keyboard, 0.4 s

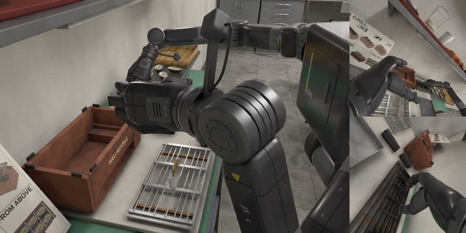R -152 468 1036, -36 93 7, -21 0 -98, 64, tips 15 7 125, 24 86 125, 6 86 125, -10 40 66, -21 39 59. L -39 194 456, -2 23 97, 100 -8 4, 96, tips 15 12 123, 21 -106 124, 4 -106 125, -13 -107 122, -28 -104 102. Base. Camera 1397, -1 49 87, 100 1 0

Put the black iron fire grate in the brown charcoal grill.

R> d1 f6 w1
